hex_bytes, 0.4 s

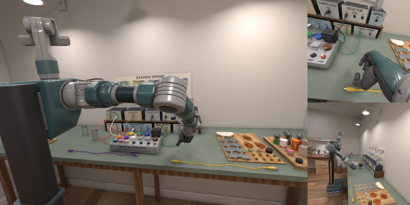R 121 438 805, -42 90 15, 43 5 90, 14, tips 17 26 106, 17 67 108, 6 43 74, -10 40 66, -21 39 59. Base. Camera 529, -1 21 98, 100 6 0

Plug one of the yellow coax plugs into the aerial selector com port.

59064E89989081757DDB1800800800800800800800800800800800800800800800800800800
